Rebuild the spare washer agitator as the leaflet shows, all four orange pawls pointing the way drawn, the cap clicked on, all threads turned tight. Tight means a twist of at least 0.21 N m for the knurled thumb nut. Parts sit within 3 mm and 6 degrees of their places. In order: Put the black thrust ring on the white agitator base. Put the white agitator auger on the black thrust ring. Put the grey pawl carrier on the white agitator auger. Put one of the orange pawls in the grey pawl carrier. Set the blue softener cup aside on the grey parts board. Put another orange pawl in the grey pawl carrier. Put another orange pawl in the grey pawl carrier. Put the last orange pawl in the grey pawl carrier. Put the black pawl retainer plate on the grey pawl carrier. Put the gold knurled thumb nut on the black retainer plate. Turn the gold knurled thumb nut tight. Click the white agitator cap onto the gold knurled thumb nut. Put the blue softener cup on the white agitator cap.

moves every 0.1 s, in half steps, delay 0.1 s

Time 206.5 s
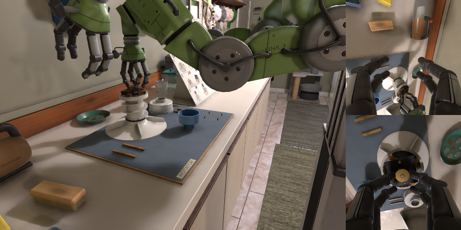C521 R465546463500600500425500566026t518478647i518520646m482521646r482479646e537509449 L447513380459588522422453542062t519539646i518461646m482461646r482539647e527512356

Ri500501500m500496500r500504500
R504500500m500496500r500504500
Rm500496500r500504500
Rt500513496i500481493m500484494r500516494
Rt500526489i500463481m500468482r500533482
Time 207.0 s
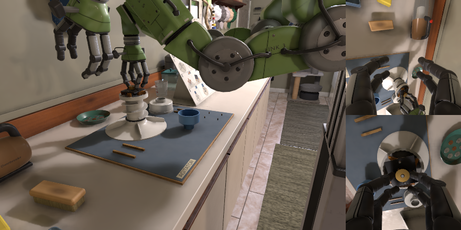C521 R465546463500600500425500566026t518478646i518520646m482514645r482486645e537510449 L447513380459588522422453542062t519539646i518461646m482461646r482539647e527512356

Rt500534482i500453469m500459471r500541471
Rm500469477r500531477
R506498499500514500500t501534482i500453469m500468478r500531478
R507496496500530500500
R507498496498538501500m500469478
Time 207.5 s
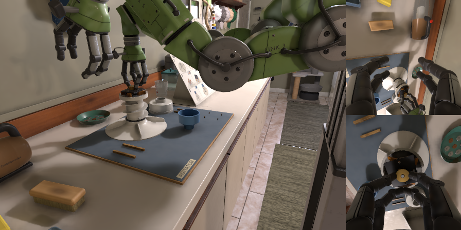C521 R466546463500600500432500574022t518480645i518518646m482504641r482495641e537510449 L447513380459588522422453542062t519539646i518461646m482461646r482539647e527512356

R507498496499538503500
R506496494500538500500
R504498495500536500500
R505498497500524500500t501532483i500454470m500470478
hold
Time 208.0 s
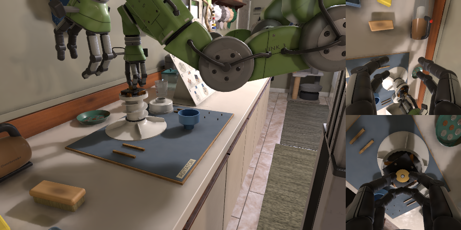C521 R466546462500600500457500590022t517480645i518518646m482504641r482495641e537512449 L447513380459588522422453542062t519539646i518461646m482461646r482539647e527512356

hold
Rt501525489i500463480m500476485r500524485
Rt501509497i500486495m500491496r500509496
Rt500499500i500500501m500500501r500500501
Rt500499500i500501500m500501500r500499500
Rt500499499i500501499m500501499r500499499
R502498499t500498500i500501499m500501499r500499499
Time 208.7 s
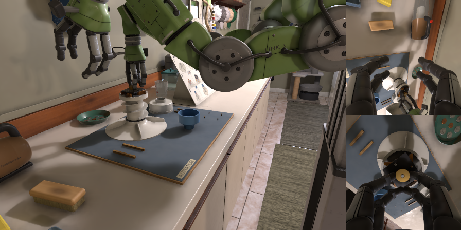C521 R466546462500600500457500590027t517477646i518521647m482507643r482493643e538512449 L447513380459588522422453542062t519539646i518461646m482461646r482539647e527512356

hold
Ri500501500m500501500r500499500
R504496500
R504486500t500502500
R503474501t501502500i500501500m500510502r500491502
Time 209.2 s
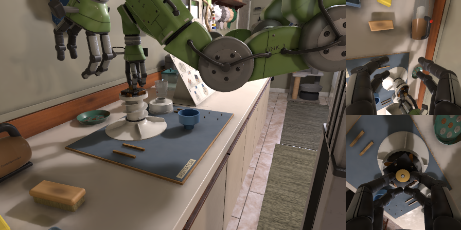C521 R466545461500600500458500591030t517476646i518522646m482508642r482491642e537511449 L447513380459588522422453542062t519539646i518461646m482461646r482539647e527512356

R503472501m500511503r500489503
R504476500t501500500m500512503r500489503
R504486500t501499501m500508503r500492503
R503492501m500505502
Rm500503501r500497501
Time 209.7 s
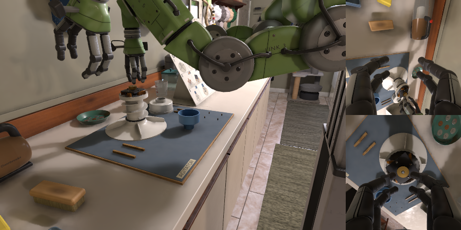C521 R466540461500600500458500591030t518477647i518523646m482522646r482479646e537506449 L447513380459588522422453542062t519539646i518461646m482461646r482539647e527512356

R503498501
hold
Rr500499500
R505498504500498500500t500497500i500503500m500503500r500497500
R513494520500484500500t500492500i500509500m500509500r500491500
R523492542500468500500t500490500i500511500m500511500r500490500
R532502567500458500500m500508500r500492500
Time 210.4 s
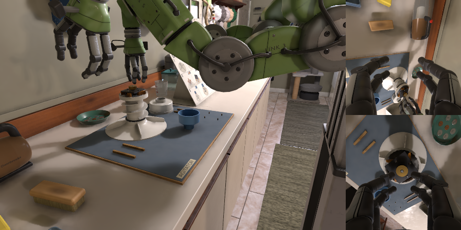C521 R468540464500600500450500587040t518472647i518528646m482528646r482472647e539505451 L447513380459588522422453542062t519539646i518461646m482461646r482539647e527512356

R537514582500452500500i500504500
R540530587500446500500
R540540587500442500500
R539548586500442500500
R539552581500442500500
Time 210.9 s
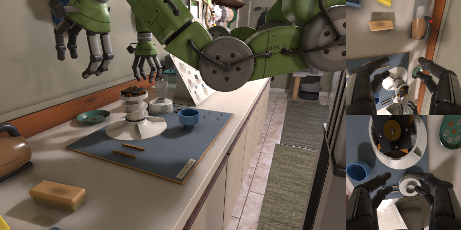C521 R477547487500600499415500553051t518466647i518534646m482534646r482466647e546509460 L447513380459588522422453542062t519539646i518461646m482461646r482539647e527512356

R537552578501444502500
R535550574503446501500
R532542567502450499500
R528534556500458500500
R517528532501472502500
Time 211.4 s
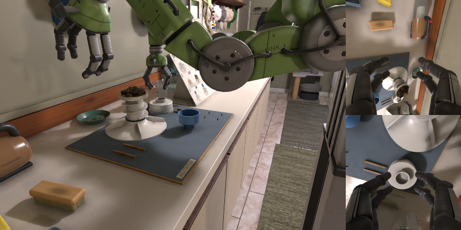C521 R486560507500600499400500506051t518466647i518534646m482534646r482466647e550513467 L447513380459588522422453542062t519539646i518461646m482461646r482539647e527512356

R507524510503486501500
R502516499
R501506497500498500500
R501500497
hold
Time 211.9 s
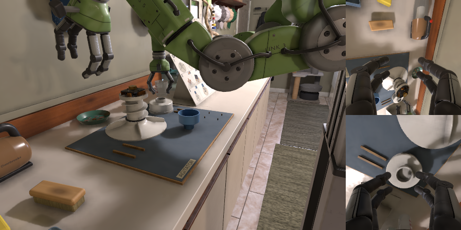C521 R487565509500600499400500496051t518466647i518534646m482534646r482466647e551515468 L447513380459588522422453542062t519539646i518461646m482461646r482539647e527512356

hold
hold
R499504498
R495512496503500501500
R497518495
R501524497
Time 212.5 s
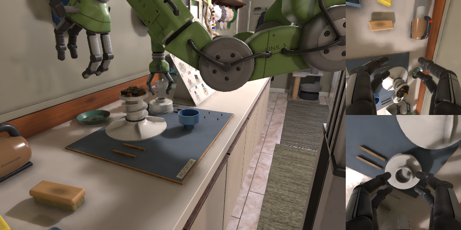C521 R486567509500600500400500496051t518466647i518534646m482534646r482466647e550516467 L447513380459588522422453542062t519539646i518461646m482461646r482539647e527512356

R502528499
R502532499
R504524500
R504516498
R504510498
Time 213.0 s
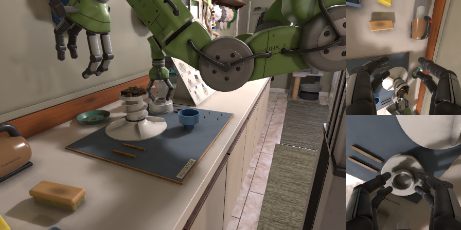C521 R486574509500600500400500496051t518466647i518534646m482534646r482466647e551519467 L447513380459588522422453542062t519539646i518461646m482461646r482539647e527512356

R502506499
hold
hold
hold
Rt500505500i500495500m500495500r500505500
hold
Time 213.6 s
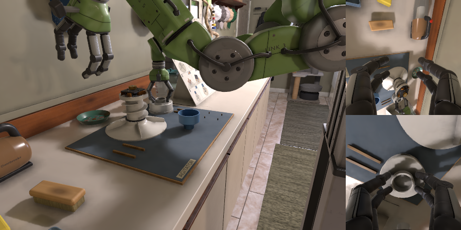C521 R486575509500600501400500496050t518467647i518533646m482533646r482467647e551519467 L447513380459588522422453542062t519539646i518461646m482461646r482539647e527512356

Rt500505500r500505500
Rt500505500i500495500m500495500r500505500
Rt500505500m500495500r500505500
Rt500501500i500496500m500495500r500505500
Rt500499500i500496500m500501500r500505500
Rt500505499i500495499m500494499r500506499
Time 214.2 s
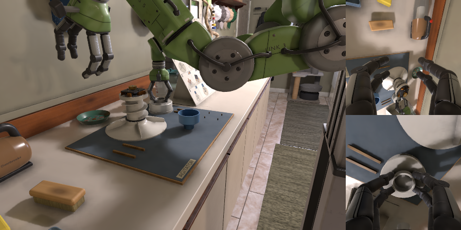C521 R486575509500600501400500496037t518473647i518526647m482527647r482474647e551519467 L447513380459588522422453542062t519539646i518461646m482461646r482539647e527512356

Rt500515496i500483495m500482495r500518494
Rt500519493i500476491m500475491r500524490
Rt500517494r500524491
Ri500476491m500475491
Rt500517494i500475491
Rm500474490r500524491
Ri500474490
Rt499518494m500473490r500525491
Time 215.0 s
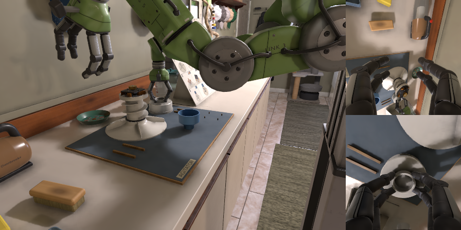C521 R486575509500600501400500496032t519476646i518525646m482525646r482476646e551519467 L447513380459588522422453542062t519539646i518461646m482461646r482539647e527512356

R504484498t499519493i500473489m500472489r500526490
R504460498500498500500i500472489
R500432496500496500500m500471488r500527489
R495410487500492500500t499521492i500470487m500469487r500529488
R488398474499488498500t499522491i500468486m500468486r500531487
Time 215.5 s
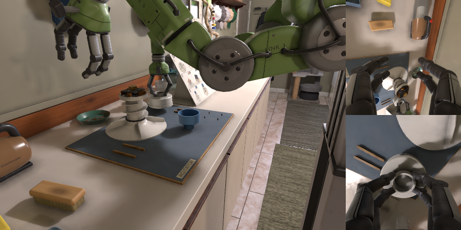C521 R485563508499600501400499493032t519476646i518524646m482525646r482477646e550514467 L447513380459588522422453542062t519539646i518461646m482461646r482539647e527512356

R484398461499484498500
R478402451499484498500
R472408440499484498500
R468414431500484500500
R466424425500482500500
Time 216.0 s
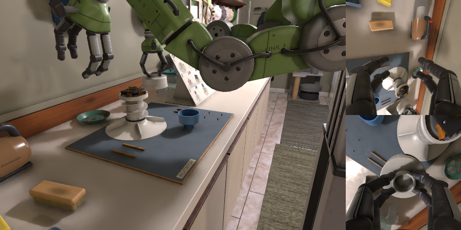C521 R479538494500600501402500478032t519476646i518524646m482525646r482477646e545499462 L447513380459588522422453542062t519539646i518461646m482461646r482539647e527512356

R465434419499482498500
R462444412497482499500
R457458407498484501500
R458478405500484500500
R462500413500486500500e476482463 Le498502501
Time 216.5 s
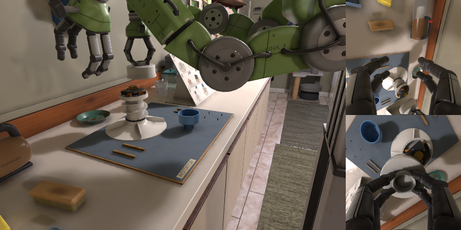C521 R467525470500600501407501463032t519476646i518524646m482525646r482477646e538489452 L447513380459588522422453542062t519539646i518461646m482461646r482539647e527512356

R468518428498488501500
R481528451498490501500
R493532479498494501500
R501524497
R505514504
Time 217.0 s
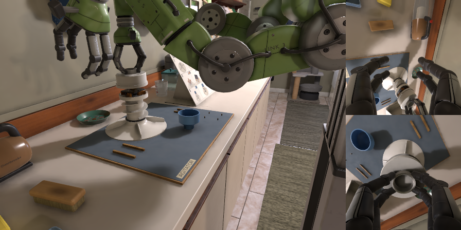C521 R462532459501600500410501456032t519476646i518524646m482525646r482477646e535491448 L447513380459588522422453542062t519539646i518461646m482461646r482539647e527512356

hold
R504500500
hold
hold
hold
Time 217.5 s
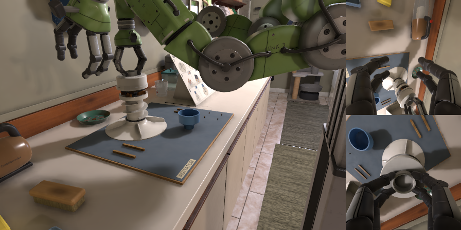C521 R462533459500600500410500456032t519476646i518524646m482525646r482477646e535492448 L447513380459588522422453542062t519539646i518461646m482461646r482539647e527512356

R505502502501498502500
R506504503
R505508502
R504512500
R504520500
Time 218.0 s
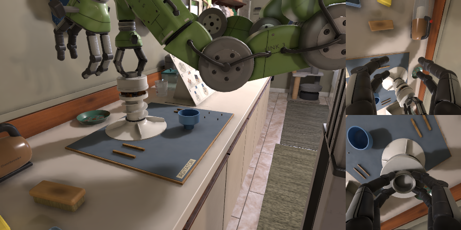C521 R463535459500600500410500455032t519476646i518524646m482525646r482477646e536494448 L447513380459588522422453542062t519539646i518461646m482461646r482539647e527512356

R503524501
R503520501
R504512500
R504506500
R503504501
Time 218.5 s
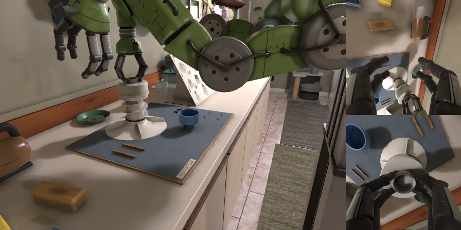C521 R463540459500600500410500455032t519476646i518524646m482525646r482477646e537498448 L447513380459588522422453542062t519539646i518461646m482461646r482539647e527512356

hold
hold
Ri501468486r501530488
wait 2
R504504500
R504508500
R504512500
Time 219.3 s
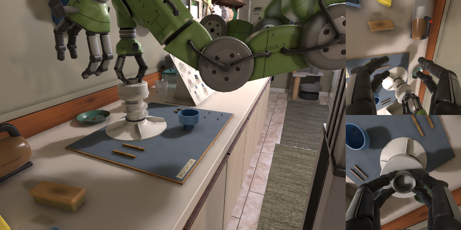C521 R463541459500600500410500455032t519476646i518524646m482525646r482477646e537499448 L447513380459588522422453542062t519539646i518461646m482461646r482539647e527512356

R503514501
R503516501
hold
hold
R499498503500500500500
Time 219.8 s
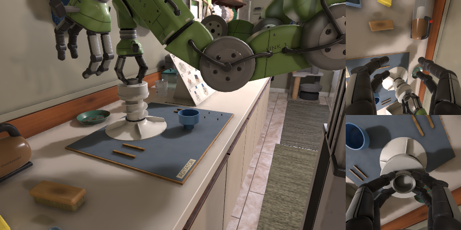C521 R463541459499600500410500455032t519476646i518524646m482525646r482477646e536499448 L448513380459588522422453542062t519539646i518461646m482461646r482539647e527512356

hold
hold
hold
R504498500
hold
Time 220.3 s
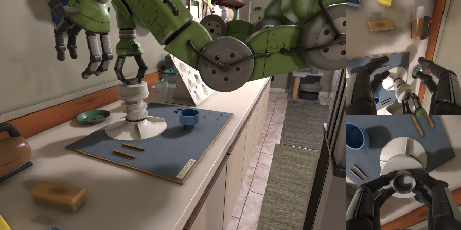C521 R462541460500600500410500455032t519476646i518524646m482525646r482477646e536499448 L447513380459588522422453542062t519539646i518461646m482461646r482539647e527512356

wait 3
Rt500511497i500483495m500483495r500516495
Rt500499500i500499500m500499500r500501500
Ri500501500m500501500r500499500
Rt500499500i500501500m500501500r500499500
Rt500499500i500501500m500501500r500499500
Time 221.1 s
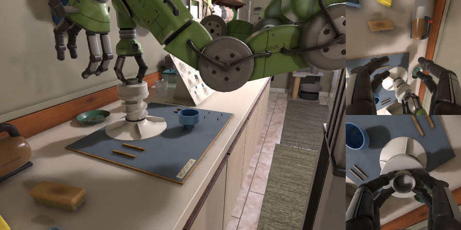C521 R462541460499600500411500455038t519473646i518527646m482528646r482474647e536499448 L447513380459588522422453542062t519539646i518461646m482461646r482539647e527512356

Rt500498500i500502500m500502500r500498500
Rt500496500i500504500m500504500r500496500
hold
Rt500499500i500502500m500501500
Rr500498500
R503494501i500499500
R504484500
R506474499i500500499r500499500
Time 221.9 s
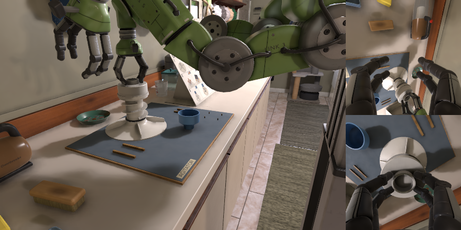C521 R462540460499600500411500455043t519471646i518530646m482530646r482470646e536498448 L447513380459588522422453542062t519539646i518461646m482461646r482539647e527512356

R504472500t500499500i500501500m500501500
R503476501
R503486501
hold
hold
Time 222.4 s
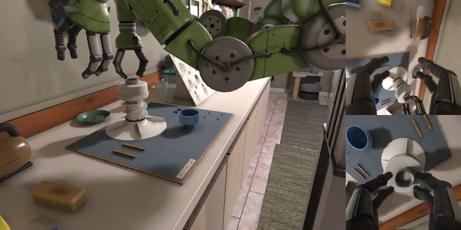C521 R463535459499600500411500455044t519470646i518530646m482531646r482470646e536495448 L447513380459588522422453542062t519539646i518461646m482461646r482539647e527512356

R521488498500488504500t499497500i500503500m500503500r500497500
R543478495502478508500t499491500i500509500m500508500r500491500
R570482492503472510500t500486500i500514500m500514500r500486500
R588498491503468510500t500483500i500517500m500517500r500483500
R595522492504466512500t500483500i500518500m500518500r500482500
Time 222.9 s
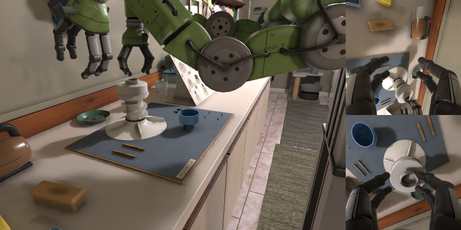C521 R472532458493600501419495441065t518459647i518540646m482540647r482460647e551499446 L447514380459588522422453542062t519539646i518461646m482461646r482539647e527512356

R593542491507464512500t500488500i500513500m500513500r500487500
R586554490505462502500
R579560491503462489500
R576566493502462483500
R575568491500462484500
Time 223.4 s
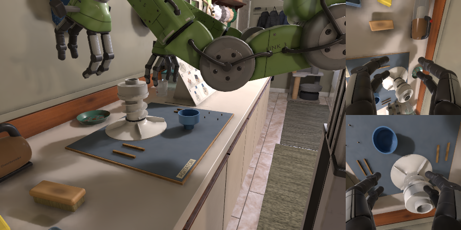C521 R495544456489599502444495417095t518444647i518555647m482556647r482445647e574510442 L448513380459588522422453542062t519539646i518461646m482461646r482539647e527512356

R575564491500464487500
R575556491501466490500
R569546493500468491500
R555536493498472492500
R532530496499484494500
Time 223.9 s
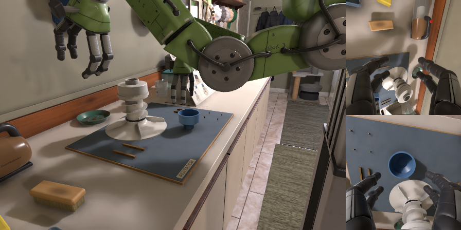C521 R514559454499600500473500404095t518444647i518556647m482556647r482444647e590515440 L448513380459588522422453542062t519539646i518461646m482461646r482539647e527512356

R511526499501492497500
R500518500
R500508500
hold
hold
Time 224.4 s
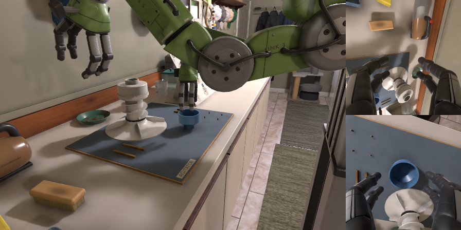C521 R516564454500600500479500402095t518444647i518556647m482556647r482444647e591516439 L447514380459588522422453542062t519539646i518461646m482461646r482539647e527512356

hold
hold
R502506499
R501514497
R501522497498500501500
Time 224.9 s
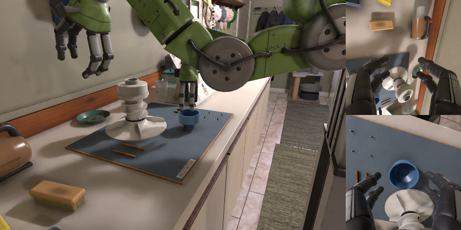C521 R516565453500600500478500402095t518444647i518556647m482556647r482444647e591517439 L447513380459588522422453542062t519539646i518461646m482461646r482539647e527512356

R502530499
R503536501
R503538501
R503530501
R502520499e502522499 Le500498500
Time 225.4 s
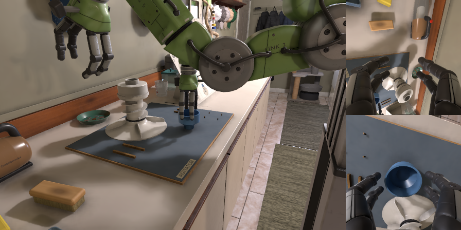C521 R516574453500600499478500402095t518444647i518556647m482556647r482444647e591521439 L447513380459588522422453542062t519539646i518461646m482461646r482539647e527512356

R502512499
R502506499
hold
hold
R503500501
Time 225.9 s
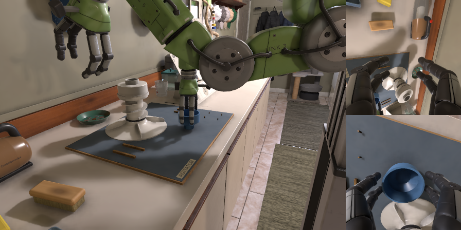C521 R516577453500600500478500402095t518444647i518556647m482556647r482444647e591524439 L447513380459588522422453542062t519539646i518461646m482461646r482539647e527512356

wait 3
Rt500507500i500495500m500495500r500505500
hold
Ri500495500m500495500r500505500
Rt500501500i500495500m500495500r500505500
Ri500495500m500495500r500505500
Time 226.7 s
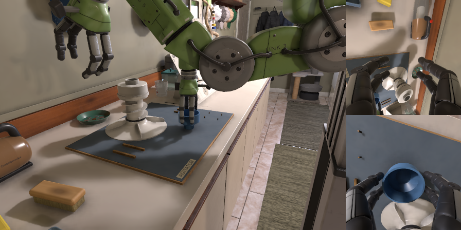C521 R516577453500600500478500402083t518451647i518550646m482550647r482450647e591524439 L447513380459588522422453542062t519539646i518461646m482461646r482539647e527512356

Rt500501500i500495500m500495500r500505500
Rt500502500i500495500m500495500r500505500
Rt500504500i500495500m500495500r500505500
Rt500504500i500495500m500499500r500505500
Rt500504500i500499500m500501500r500499500
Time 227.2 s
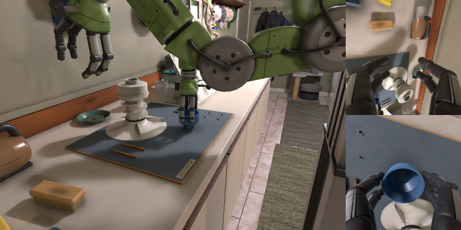C521 R516577453500600500478500402074t518454647i518544646m482546647r482455647e591524439 L447513380459588522422453542062t519539646i518461646m482461646r482539647e527512356

Rt500499500i500499500m500499500r500501500
Rt500505500i500489500m500488500r500511500
Rt500512499i500479498m500478498r500521498
Rt500517498i500473496m500473496r500527496
Ri500475496m500475496
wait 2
R502474499501500506500
R502446499504500512500
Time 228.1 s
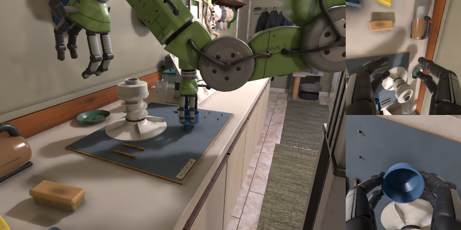C521 R516577453500600500478500402070t519456646i518542647m482543647r482456647e592524439 L447513380459588522422453542062t519539646i518461646m482461646r482539647e527512356

R497418499503500514500
R491404500503500514500
R477396503504500516500
R463400504503500519500
R450406504503498519500
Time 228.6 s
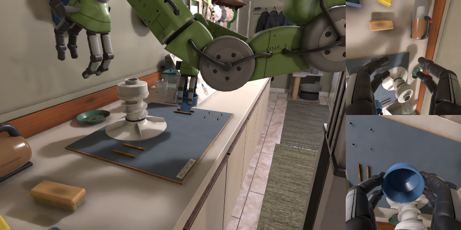C521 R512553454485599503479500402070t519456646i518542647m482543647r482456647e592517439 L448513380459588522422453542062t519539646i518461646m482461646r482539647e527512356

R438412506503498519500
R427420508502498517500
R421428509501500515500
R414436510501500506500
R408446511501500497500
